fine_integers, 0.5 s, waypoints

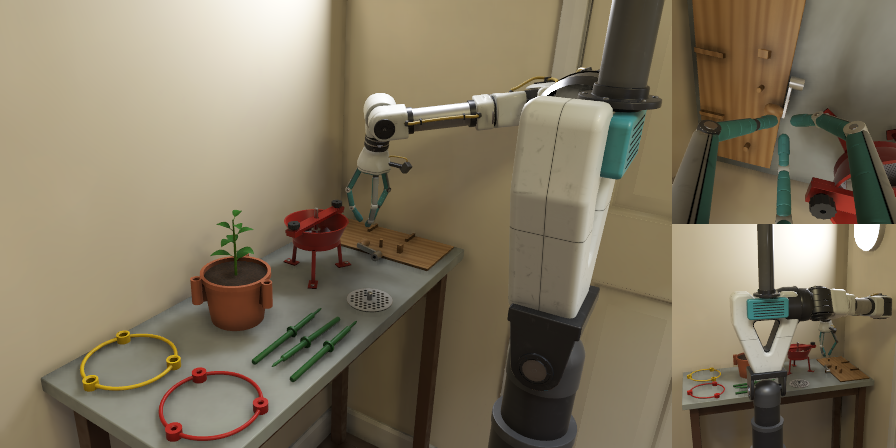R 565 -479 923, 14 -10 -99, 33 94 -5, 19, tips 0 -16 200, 14 8 200, -14 8 199. Base. Camera -114 751 1488, 49 -78 -38, -84 -54 2
56474,-47934,92348,4954,29443,-1096,1935,0,-1598,19996,1405,813,19955,-1397,782,19927,0,0,0

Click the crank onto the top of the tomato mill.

56167,-48163,87556,505,31894,-371,1966,0,-1626,20019,1410,813,19989,-1430,792,19937,13,5,1
